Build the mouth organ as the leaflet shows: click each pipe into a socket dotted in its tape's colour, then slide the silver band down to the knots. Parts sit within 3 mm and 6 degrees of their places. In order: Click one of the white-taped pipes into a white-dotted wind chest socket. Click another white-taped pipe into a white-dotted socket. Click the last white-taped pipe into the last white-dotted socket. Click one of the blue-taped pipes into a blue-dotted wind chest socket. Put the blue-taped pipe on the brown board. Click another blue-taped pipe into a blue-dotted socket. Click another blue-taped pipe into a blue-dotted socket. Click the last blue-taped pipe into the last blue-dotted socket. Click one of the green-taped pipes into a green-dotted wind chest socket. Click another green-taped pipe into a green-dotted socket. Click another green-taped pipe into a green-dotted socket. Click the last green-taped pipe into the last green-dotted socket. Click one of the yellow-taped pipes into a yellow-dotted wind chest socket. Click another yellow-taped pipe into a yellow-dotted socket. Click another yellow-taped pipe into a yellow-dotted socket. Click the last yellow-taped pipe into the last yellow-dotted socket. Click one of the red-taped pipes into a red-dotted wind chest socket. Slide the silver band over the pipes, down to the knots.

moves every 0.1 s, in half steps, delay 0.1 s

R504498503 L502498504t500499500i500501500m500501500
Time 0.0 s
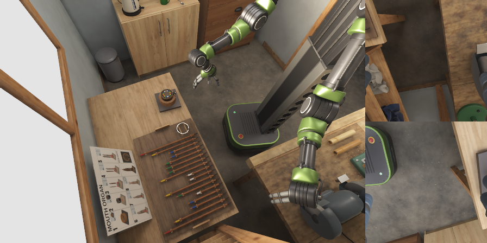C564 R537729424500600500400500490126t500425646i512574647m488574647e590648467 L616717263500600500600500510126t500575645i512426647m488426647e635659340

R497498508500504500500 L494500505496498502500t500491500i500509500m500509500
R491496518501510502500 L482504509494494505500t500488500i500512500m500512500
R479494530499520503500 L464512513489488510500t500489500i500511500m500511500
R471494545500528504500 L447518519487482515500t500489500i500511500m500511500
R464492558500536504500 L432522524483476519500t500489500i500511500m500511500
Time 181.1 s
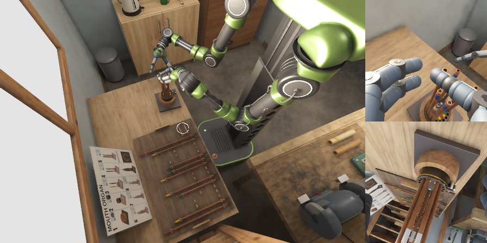C564 R463744466501573432582539543126t500425646i512574647m488574647e550712465 L471701413422554531537500593007t500512644i512488645m488488646e579712354

L481572383488474470500
L485572383490474469500
L490574383490474469500
L493572381490472469500
L496574382491472467500
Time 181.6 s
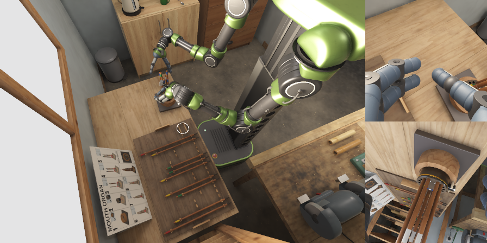C564 R463744466501573432582539543126t500425646i512574647m488574647e550712465 L467717389432572513520502598013t500516645i512485647m488486647e579712351

L500572382491472467500
L507572381493472468500
L512572383493472468500
L517572383493472468500
L519570384493472468500
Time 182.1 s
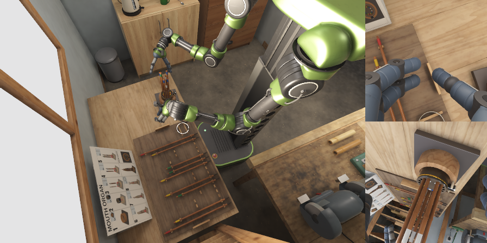C564 R463744466501573432582539543126t500425646i512574647m488574647e550712465 L467732365449586497502505600013t500516645i512485647m488486647e577712348

L524570384495470467500
L526572385497470466500
L530572388498470468500
L534574388498472468500
L535574389499472467500
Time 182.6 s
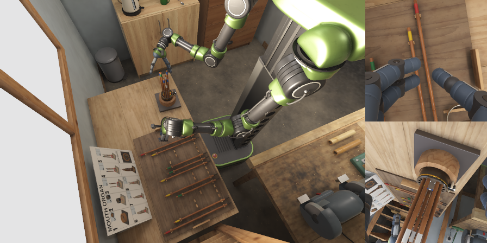C564 R463744466501573432582539543126t500425646i512574647m488574647e550712465 L471746343470594487485508598013t500516645i512485647m488486647e574711345

L536576391499472467500
L537580393500472469500
L532584396500472469500
L522582409500476473500
L510574424501482479500
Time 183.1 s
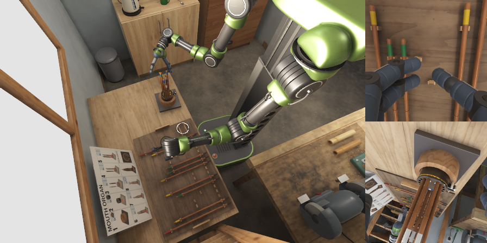C564 R463744466501573432582539543126t500425646i512574647m488574647e550712465 L479764319497599484467514593013t500516645i512485647m488486647e567709338

L501562446500490487500
L492546466499494494500
L493528481
hold
hold
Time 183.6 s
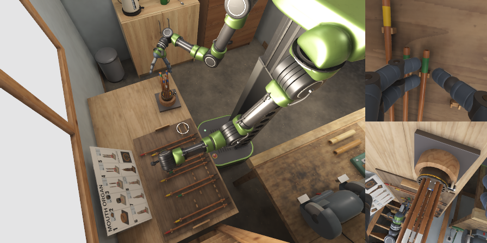C564 R463744465501573432582539543126t500425646i512574647m488574647e550712465 L478775310506599484462517591013t500516645i512485647m488486647e561706335

L502500499500500500500
hold
hold
L502508499
L504518498
L505526497
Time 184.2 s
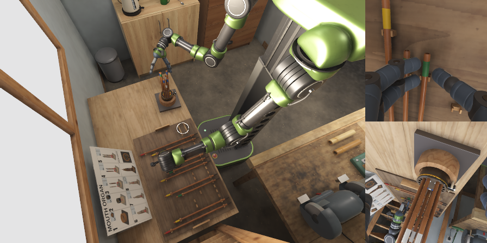C564 R463744465501573432582539543126t500425646i512574647m488574647e550712465 L478776310506599484462517591013t500516645i512485647m488486647e561706334

L506528495499500498500
L505524496
L503518496
hold
hold
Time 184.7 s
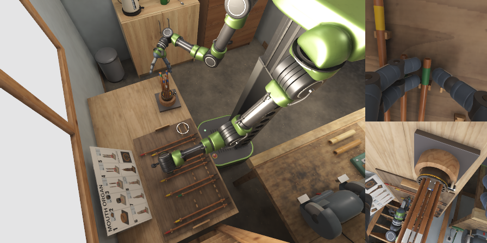C564 R463744465501573432582539543126t500425646i512574647m488574647e550712465 L479781309507598484462518591013t500516645i512485647m488486647e560705334

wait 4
L501500502
hold
hold
hold
Lt500497500i500504500m500505500
L502500499t500496500i500505500
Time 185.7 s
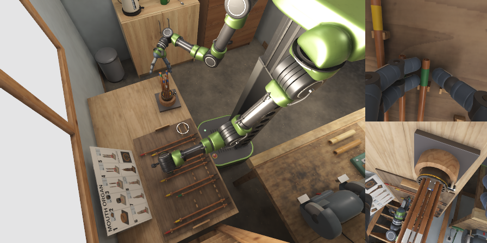C564 R463744465501573432582539543126t500425646i512574647m488574647e550712465 L479781309507598484462518591013t500516645i512485647m488486647e560705334

Lt500496500i500505500m500506500
Lt500496500i500503500m500500499
L503492501t500500501i500501499m500502499
L503482501t500495498i500505498m500507498
L503468501t500489495i500509496m500512496
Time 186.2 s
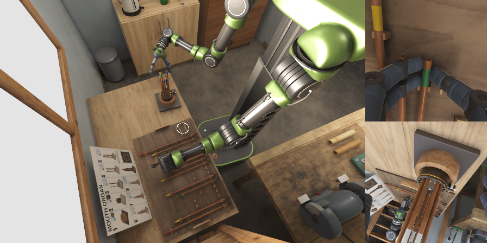C564 R463744465501573432582539543126t500425646i512574647m488574647e550712465 L479781309507598484462518591007t500513646i512489647m488488647e560705334

L503460501t500487494i500510496
L502468499t500491495i500507497m500508496
hold
L502492499t500491496
L502496499m500508497
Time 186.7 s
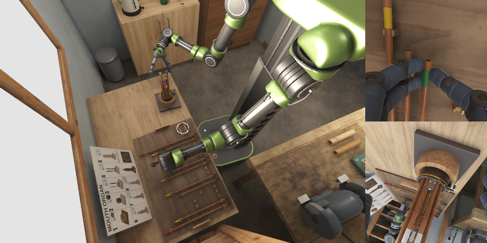C564 R463744466501573432582539543126t500425646i512574647m488574647e550712465 L479776309507598484462518591004t500511645i512490646m488490647e561706334

hold
hold
L502478504503504505500
L498456510504508513500
L490426525507514523500
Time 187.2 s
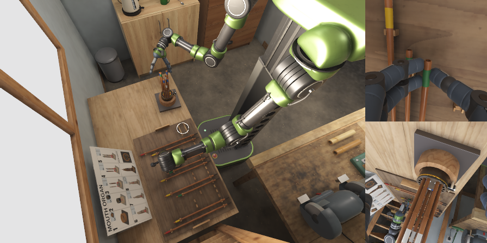C564 R463744465501573432582539543126t500425646i512574647m488574647e550712465 L478774310506599484463517591004t500512645i512490646m488490647e562706335

L479406544508518530500
L470396561509522531500t500490496i500507497
L463394574509522533500t500489495i500509497m500510496
L460398582509522533500t500487494i500510496
L456402588509520533500m500511495
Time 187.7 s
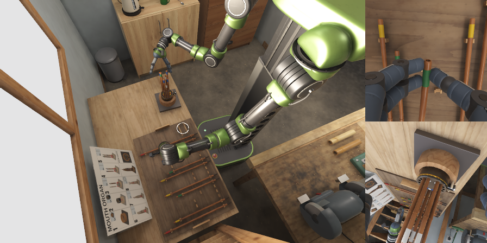C564 R463744466501573432582539543126t500425646i512574647m488574647e550712465 L473755320484598490473505596004t500511644i512490646m488490647e568709338

L456406593509520533500
L455410595509520533500
L454414598509522533500
L455416600509522533500
L456418601509522533500
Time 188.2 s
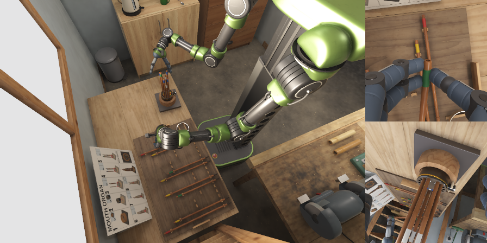C564 R463744466501573432582539543126t500425646i512574647m488574647e550712465 L464738337463593499485495599004t500511644i512490646m488491646e568709341

L457420603509522533500
L459422607510522535500
L461426608510522535500t500491496i500507497m500507497
L464428609510522535500
L467430610511524537500t500490496i500508497m500509497
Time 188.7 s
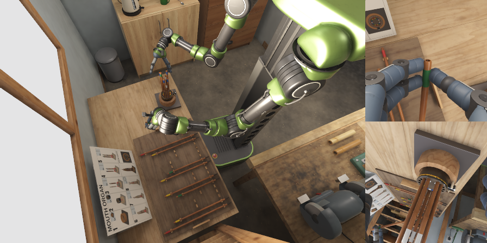C564 R463744466501573432582539543126t500425646i512574647m488574647e550712465 L453721361442580513505487599004t500511644i512490646m488490646e565709346

L471434610511524537500t500488495i500509496m500510496
L474436611512524539500t500490496i500508497m500509497
L481442612512524539500t500488495i500509496m500510496
L485446612512524539500t500487494i500510496m500511495
L493452610510526539500
